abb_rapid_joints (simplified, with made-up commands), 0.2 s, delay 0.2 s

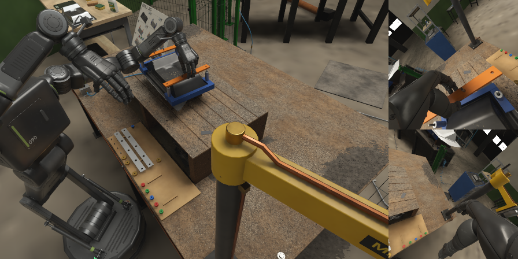R joints 130 3 -80 71 -90 101 -111, 431 71 639, 0 0 -100, 100 0 0, 96, tips 15 -12 123, 21 106 124, 4 106 125, -13 107 122, -28 104 102. L joints 66 60 -18 66 79 -100 -39, 488 517 422, 0 0 -100, -82 57 0, 22, tips 15 -27 124, 24 -64 125, 6 -65 125, -10 -42 56, -22 -42 51. Torso joints 377. Base. Camera 885 -399 1090, -27 63 -73, 94 33 -5
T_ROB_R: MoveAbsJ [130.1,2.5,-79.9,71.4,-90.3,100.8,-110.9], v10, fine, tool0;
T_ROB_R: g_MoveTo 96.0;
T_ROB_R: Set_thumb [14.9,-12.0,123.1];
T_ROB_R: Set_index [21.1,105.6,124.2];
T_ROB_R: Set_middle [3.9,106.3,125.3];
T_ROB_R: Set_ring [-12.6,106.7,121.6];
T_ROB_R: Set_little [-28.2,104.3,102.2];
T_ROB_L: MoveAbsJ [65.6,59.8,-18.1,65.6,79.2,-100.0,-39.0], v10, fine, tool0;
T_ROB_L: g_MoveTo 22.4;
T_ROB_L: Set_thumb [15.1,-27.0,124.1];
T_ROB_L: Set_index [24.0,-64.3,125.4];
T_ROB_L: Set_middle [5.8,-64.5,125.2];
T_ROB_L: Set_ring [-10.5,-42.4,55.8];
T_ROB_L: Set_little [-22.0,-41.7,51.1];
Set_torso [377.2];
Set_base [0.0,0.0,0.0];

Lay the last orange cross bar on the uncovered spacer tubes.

T_ROB_R: MoveAbsJ [130.1,2.7,-79.9,71.5,-90.2,100.8,-111.0], v10, fine, tool0;
T_ROB_L: MoveAbsJ [68.8,60.1,-18.8,57.7,79.2,-102.4,-48.3], v200, fine, tool0;
T_ROB_L: g_MoveTo 8.0;
T_ROB_L: Set_thumb [16.9,-50.0,117.0];
T_ROB_L: Set_index [22.6,-52.9,121.8];
T_ROB_L: Set_middle [5.4,-54.1,120.7];
T_ROB_L: Set_ring [-10.7,-42.7,55.4];
T_ROB_L: Set_little [-21.6,-41.7,51.1];
Set_base [0.0,-0.2,0.0];
